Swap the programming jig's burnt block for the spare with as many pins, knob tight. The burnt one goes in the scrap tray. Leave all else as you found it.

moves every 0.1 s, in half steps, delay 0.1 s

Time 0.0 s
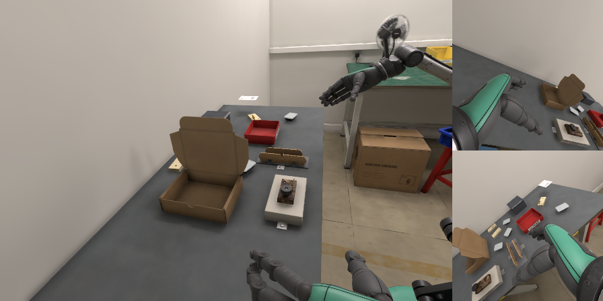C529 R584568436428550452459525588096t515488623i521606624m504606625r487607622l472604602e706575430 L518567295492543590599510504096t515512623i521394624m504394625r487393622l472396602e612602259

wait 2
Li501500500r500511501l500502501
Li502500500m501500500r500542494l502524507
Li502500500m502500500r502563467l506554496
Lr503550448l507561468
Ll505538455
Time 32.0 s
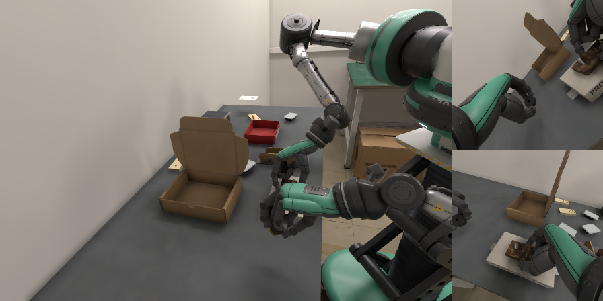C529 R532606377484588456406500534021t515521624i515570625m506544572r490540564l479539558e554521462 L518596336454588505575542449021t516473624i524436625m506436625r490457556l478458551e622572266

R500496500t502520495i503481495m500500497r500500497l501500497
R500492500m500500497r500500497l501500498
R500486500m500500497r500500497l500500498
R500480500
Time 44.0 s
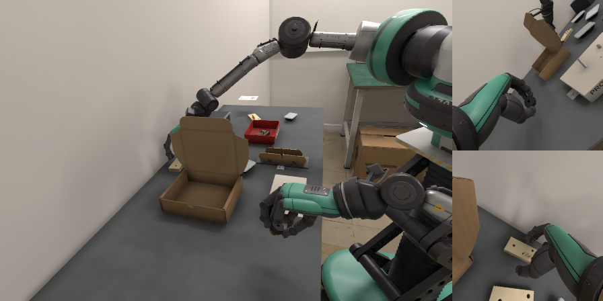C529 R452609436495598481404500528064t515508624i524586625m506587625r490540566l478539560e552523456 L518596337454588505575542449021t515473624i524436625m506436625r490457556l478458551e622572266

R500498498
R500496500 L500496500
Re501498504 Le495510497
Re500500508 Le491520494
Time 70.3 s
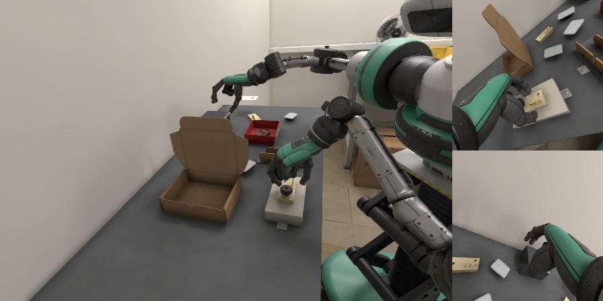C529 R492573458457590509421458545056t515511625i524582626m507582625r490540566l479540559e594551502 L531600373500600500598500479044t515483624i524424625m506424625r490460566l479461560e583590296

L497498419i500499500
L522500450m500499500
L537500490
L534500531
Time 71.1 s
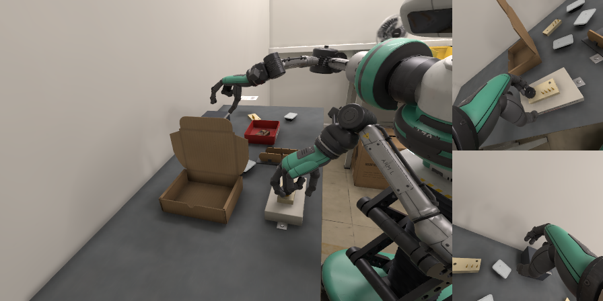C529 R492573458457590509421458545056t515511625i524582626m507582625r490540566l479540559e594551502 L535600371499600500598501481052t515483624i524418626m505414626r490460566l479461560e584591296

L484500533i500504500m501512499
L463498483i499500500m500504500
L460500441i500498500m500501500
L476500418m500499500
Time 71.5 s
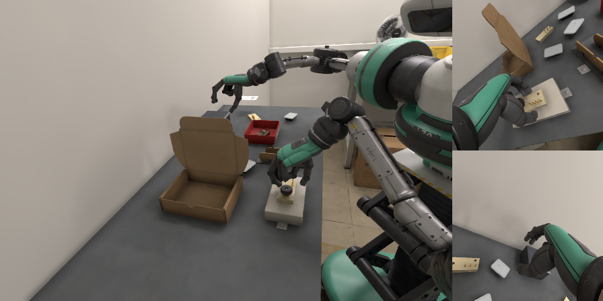C529 R493573459457590509421458545056t515511625i524582626m507582625r490540566l479540559e594551502 L532600375500600500598500479044t515483624i523425625m506424625r490460566l479461560e583590296

L499500418
L525498448
L540498489
L536500531e491502512
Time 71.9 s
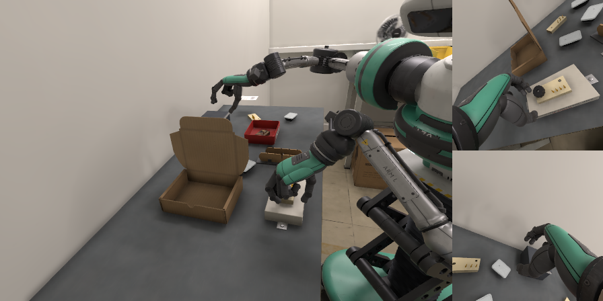C529 R492573458457590509421458545056t515511625i524582626m507582625r490540566l479540559e594551502 L533600362499600500598501479045t515483624i524423625m506423625r490460566l479461560e590591287

L522500556e473498537
L519500576
L524500588i504506500
L510500572i502516500
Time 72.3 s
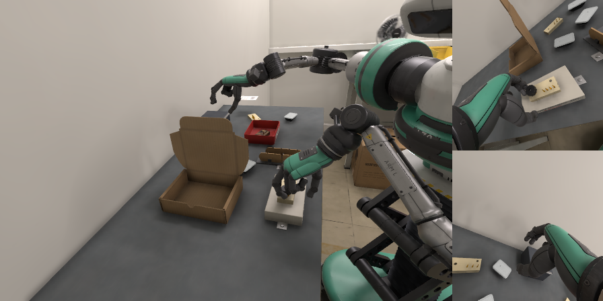C529 R492573457457590509421458545056t515511625i524582626m507582625r490540566l479540559e594551502 L536600370499600500598501482054t515483624i523413626m504415626r490460566l479461560e584591295

L487498546i500508499m502514498
L477498517i500501500m500507499
Li500498500m500501500
L496500499
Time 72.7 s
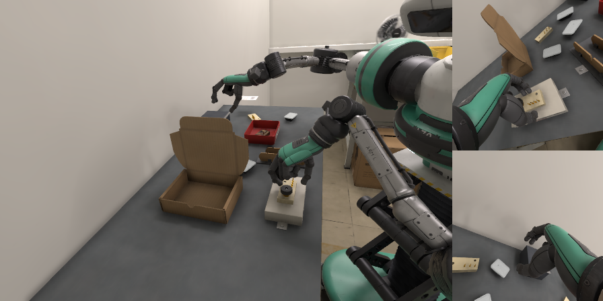C529 R493573459457590509421458545056t515511625i524582626m507582625r490540566l479540559e594551502 L535600379500600500598500480043t515483624i524425625m506424625r490460566l479461560e582590300

hold
hold
hold
L483500467
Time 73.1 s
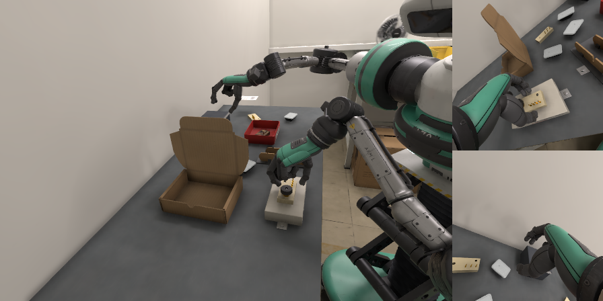C529 R492573458457590509421458545056t515511625i524582626m507582625r490540566l479540559e594551502 L534600379500600500598500479044t515483624i524423625m506424625r490460566l479461560e582590300

L470500435
L477500414
L497500417
L523500448
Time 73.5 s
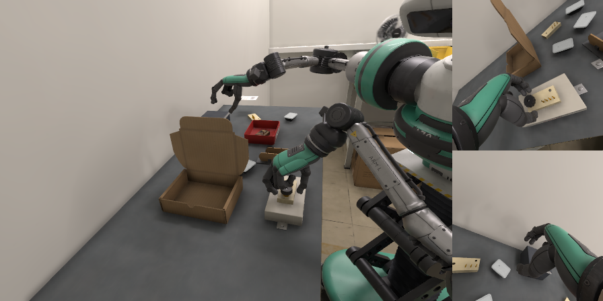C529 R492573458457590509421458545056t515511625i524582626m507582625r490540566l479540559e594551502 L530600366500600500598500479044t515483624i524423625m506424625r490460566l479461560e587590289

L540498489
L536500531
L522500556e475498537
L519500574
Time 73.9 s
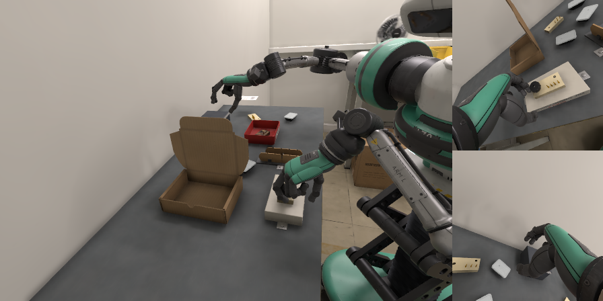C529 R492573458457590509421458545056t515511625i524582626m507582625r490540566l479540559e594551502 L536600364499600500598501481045t515483624i520422625m506424625r490460566l479461560e588591289

L522498589i506502500
L506498578i507514500
L487498554500506498500i502514500
L465498492500488500500i500503500m502510498
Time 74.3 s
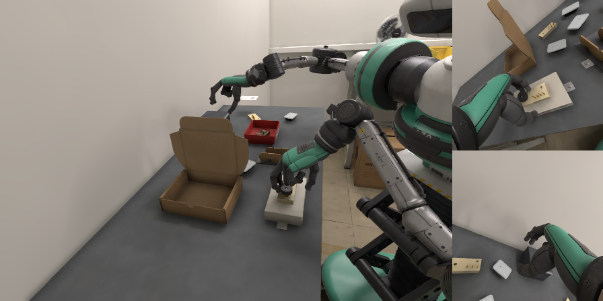C529 R492573459457590509421458545056t515511625i524582626m507582625r490540566l479540559e594551502 L536601377500600500598500480046t515483624i525423625m506420626r490460566l479461560e582591300

L463498448502474500500i499499500m500502499
L477500451502478500500m500499500
L492498480
Lm500499501
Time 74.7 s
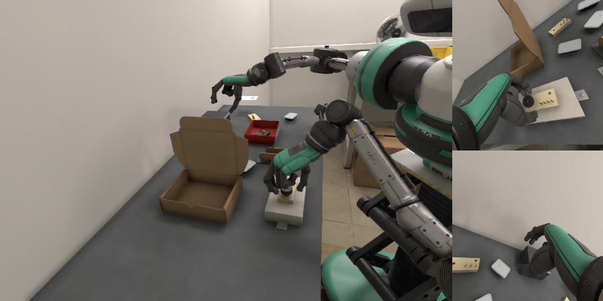C529 R492573458457590509421458545056t515511625i524582626m507582625r490540566l479540559e594551502 L530601370500600501600500493044t515483624i524424625m506423625r490460566l479461560e583590297

L501498502
hold
hold
Lt500495500i500505500m500505500
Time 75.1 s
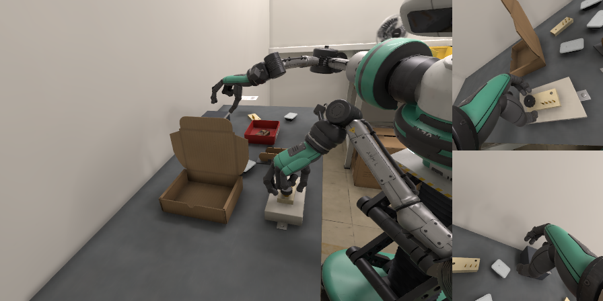C529 R492573458457590509421458545056t515511625i524582626m507582625r490540566l479540559e594551502 L530600371500600500600500493045t515483624i524424625m506423626r490460566l479461560e583590297

hold
Li500505500m500506500
Lt499497500i500505500m500506500
Lt499497500i500505500m500506500
